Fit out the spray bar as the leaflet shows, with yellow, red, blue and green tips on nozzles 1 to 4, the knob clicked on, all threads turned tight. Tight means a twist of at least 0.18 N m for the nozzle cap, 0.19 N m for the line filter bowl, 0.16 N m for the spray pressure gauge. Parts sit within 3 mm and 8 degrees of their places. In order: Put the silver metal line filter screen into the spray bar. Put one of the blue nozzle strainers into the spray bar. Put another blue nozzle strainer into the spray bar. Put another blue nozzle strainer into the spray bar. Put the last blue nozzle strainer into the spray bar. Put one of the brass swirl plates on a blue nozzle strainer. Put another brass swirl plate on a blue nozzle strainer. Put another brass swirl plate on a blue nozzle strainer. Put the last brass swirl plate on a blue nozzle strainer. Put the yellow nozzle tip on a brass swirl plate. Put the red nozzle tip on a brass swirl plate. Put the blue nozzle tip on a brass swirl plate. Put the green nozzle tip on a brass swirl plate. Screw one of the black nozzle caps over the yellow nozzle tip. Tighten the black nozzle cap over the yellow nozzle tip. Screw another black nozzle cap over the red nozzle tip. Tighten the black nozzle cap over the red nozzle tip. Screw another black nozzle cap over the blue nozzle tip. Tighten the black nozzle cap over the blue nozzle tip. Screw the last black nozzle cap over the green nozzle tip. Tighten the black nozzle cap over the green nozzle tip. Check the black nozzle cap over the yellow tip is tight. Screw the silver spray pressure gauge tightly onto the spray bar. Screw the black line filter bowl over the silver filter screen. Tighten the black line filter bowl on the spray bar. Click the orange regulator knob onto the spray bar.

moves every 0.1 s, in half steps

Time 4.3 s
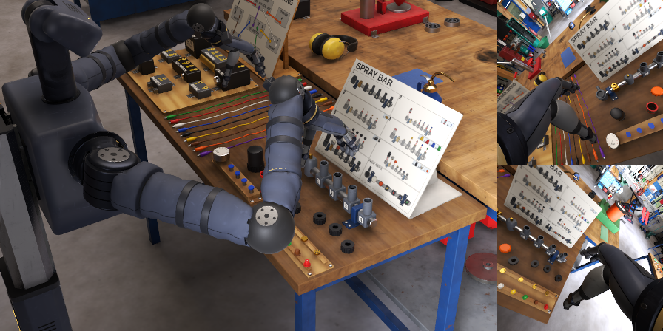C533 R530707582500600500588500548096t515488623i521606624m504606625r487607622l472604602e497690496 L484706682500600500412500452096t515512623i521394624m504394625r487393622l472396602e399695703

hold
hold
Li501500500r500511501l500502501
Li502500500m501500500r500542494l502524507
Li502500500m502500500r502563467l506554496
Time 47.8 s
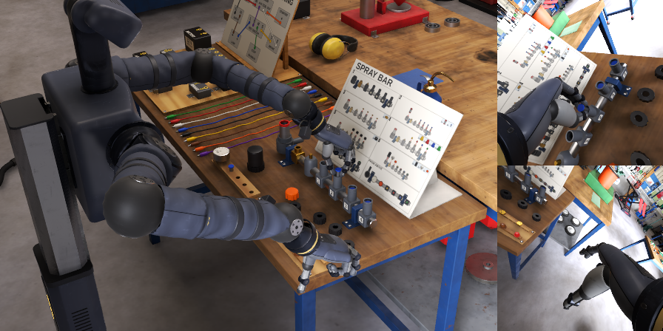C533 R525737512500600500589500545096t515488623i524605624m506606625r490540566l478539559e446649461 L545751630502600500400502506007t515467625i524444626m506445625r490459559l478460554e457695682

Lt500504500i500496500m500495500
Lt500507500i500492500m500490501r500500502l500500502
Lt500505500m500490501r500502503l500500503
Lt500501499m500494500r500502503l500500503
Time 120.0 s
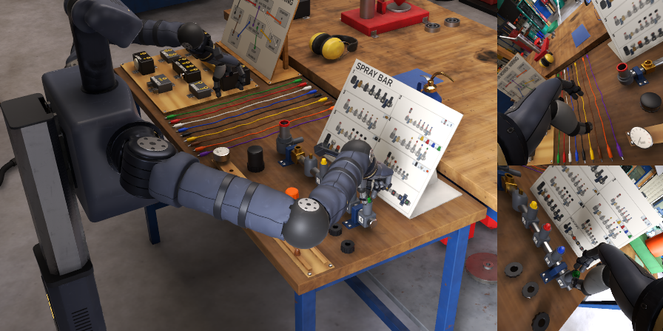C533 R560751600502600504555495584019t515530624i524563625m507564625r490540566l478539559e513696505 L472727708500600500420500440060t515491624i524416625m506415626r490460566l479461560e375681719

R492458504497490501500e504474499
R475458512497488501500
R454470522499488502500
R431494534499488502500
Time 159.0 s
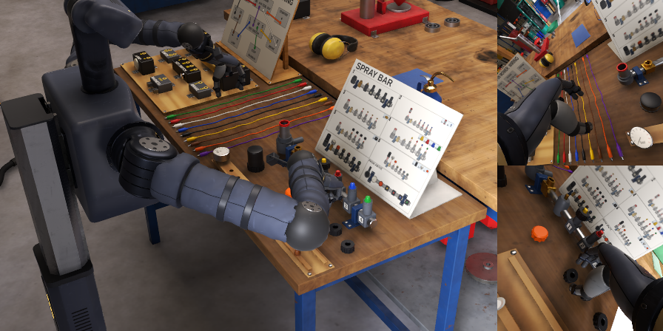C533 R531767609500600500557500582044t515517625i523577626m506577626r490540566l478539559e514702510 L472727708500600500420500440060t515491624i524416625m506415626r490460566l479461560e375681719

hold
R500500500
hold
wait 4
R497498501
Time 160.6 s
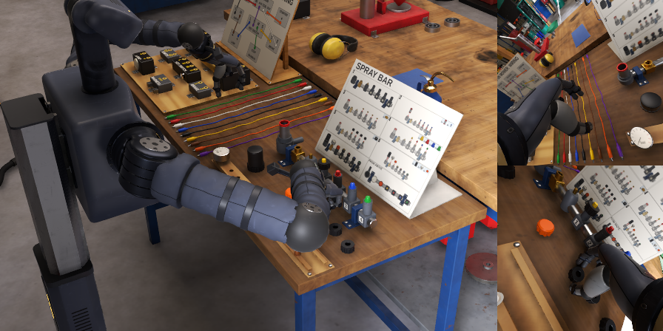C533 R531773610500600500555500584044t515517625i523577626m506577626r490540566l478539559e514703511 L473727708500600500420500440060t515491624i524416625m506415626r490460566l479461560e375681719

hold
R500500500
Rt500505500i500494500m500495500
Rt500506500
Rt500506500i500493500m500495500
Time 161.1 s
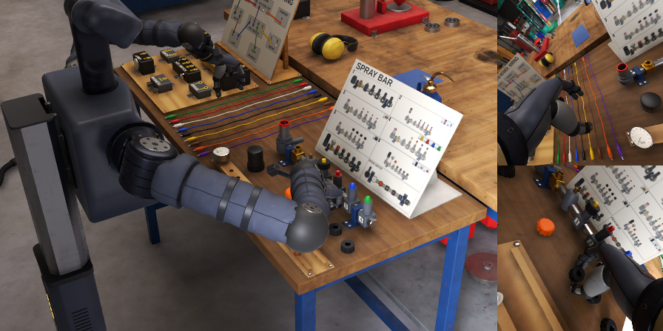C533 R531773610500600500555500584036t515521625i523572626m506573626r490540566l478539559e514704511 L472727708500600500420500440060t515491624i524416625m506415626r490460566l479461560e375681719

Rt500505500i500493500m500494500
Rt500505500i500493500m500495500
Rt500501500i500498500m500494500
Rt501503499i500496499m500499499
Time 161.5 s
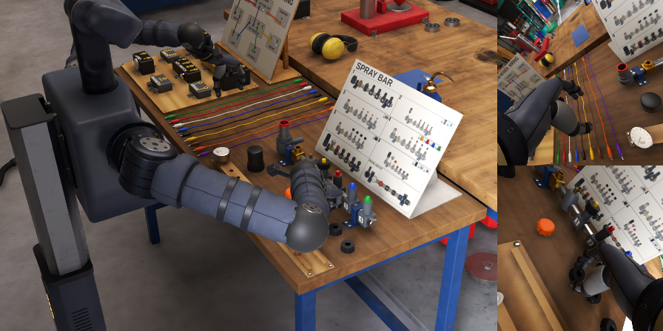C533 R531773610500600500555500584029t514524625i524567626m506567626r490540566l478539559e514704511 L472727708500600500420500440060t515491624i524416625m506415626r490460566l479461560e375681719

Rt501508498i500494498m500498499r500500499l501500499
Rt501511497m500498498r500500497l501500497
Rm500497499
Ri499494499r500500497l500500497
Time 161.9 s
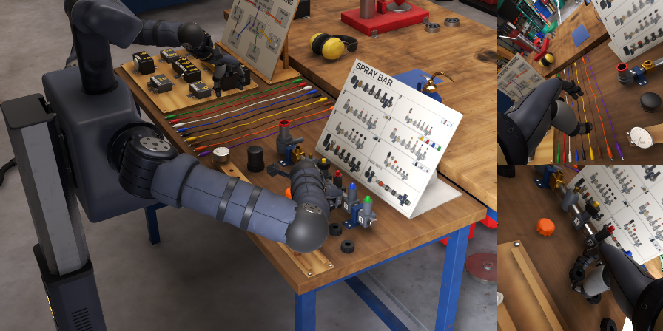C533 R531773610500600500555500584027t515525624i525566626m506567625r490540564l479540557e514704511 L472727708500600500420500440060t515491624i524416625m506415626r490460566l479461560e375681719

Rm500496499r500500497
Rt501509499r500500497l500500498
Rr500500497l500501498
Rl500501498
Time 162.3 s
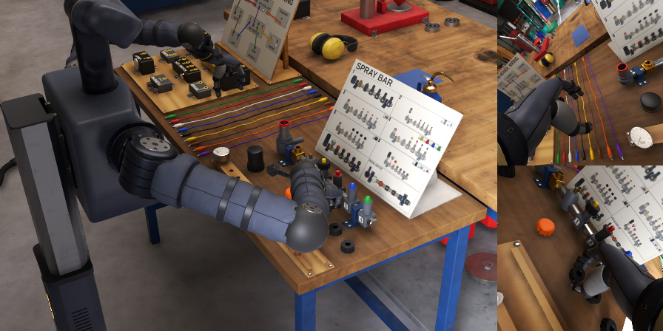C533 R531773610500600500555500584027t515525625i524566626m506567625r490540560l479540554e514704511 L472727708500600500420500440060t515491624i524416625m506415626r490460566l479461560e375681719

R500498500500498500500t501510498r500501498l500501498
R500488500500486500500i498493498l500501498
R500476500500470500500
R503460503500464500500r499501498l500501499
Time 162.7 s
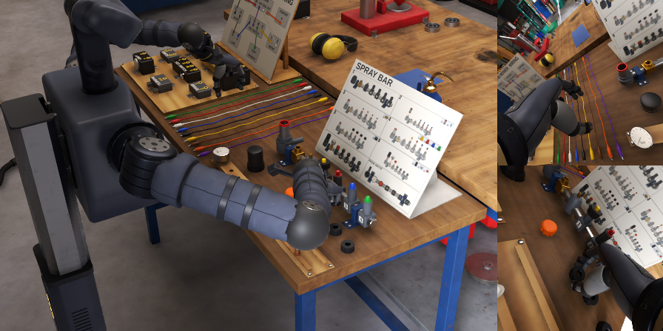C533 R531771610500600500545500589027t515525625i524566626m506567625r491541558l478541552e515701511 L472727708500600500420500440060t515491624i524416625m506415626r490460566l479461560e375681719

R508448507500464500500
R512440515499464502500
R516438522499462502500t502510498r500502499
R520440528500462500500
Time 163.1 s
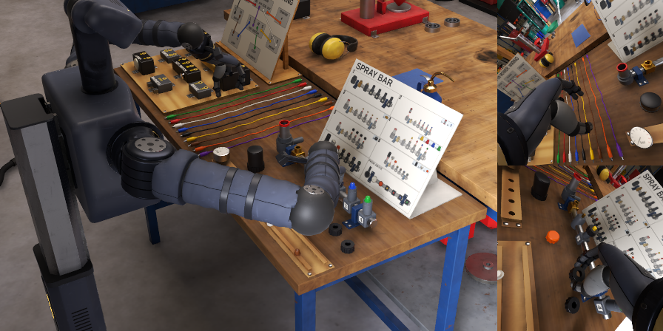C533 R533759613500600499519501598027t515525625i524566626m506567625r490542556l478542551e517693513 L472727708500600500420500440060t515491624i524416625m506415626r490460566l479461560e375681719

R522442533500462500500
R525446538500462500500
R528452541500462500500
R529460544500462500500
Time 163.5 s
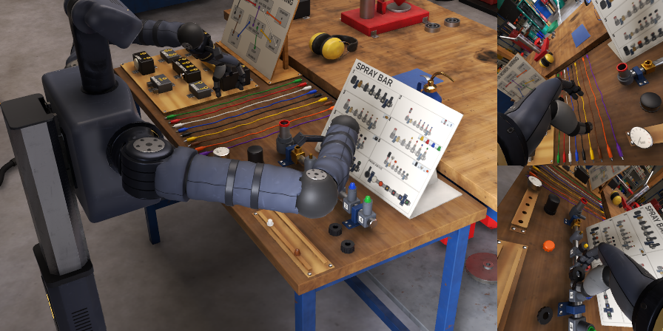C533 R539747621500600499491501600027t515524625i524566626m506567625r490543556l478542551e520690523 L472727708500600500420500440060t515491624i524416625m506415626r490460566l479461560e375681719

R529468544500464500500
R525484538500464500500e506498570
R520500528500462500500
R513518517500462500500
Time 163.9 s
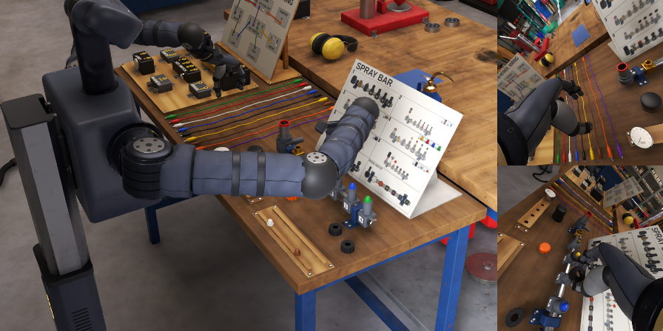C533 R544743629500600499464501593027t515524625i524566626m506567625r490543556l478542551e521691538 L472727708500600500420500440060t515491624i524416625m506415626r490460566l479461560e375681719

R506530508500466500500
R501530503501478498500
R500526500
R501514498
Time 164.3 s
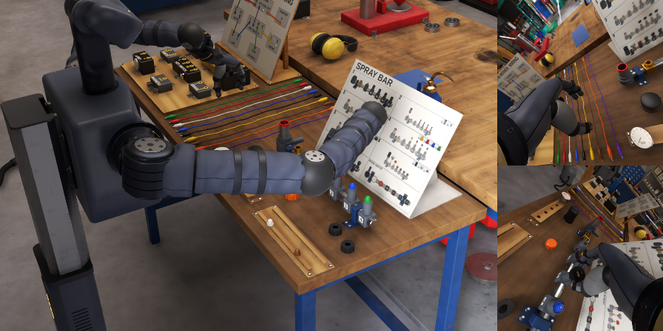C533 R545749630500600500449500586027t515524625i524566626m506567625r490543556l478542551e520695544 L473727708500600500420500440060t515491624i524416625m506415626r490460566l479461560e375681719

R501504498
R500500500
Rt500511497m500497499
hold
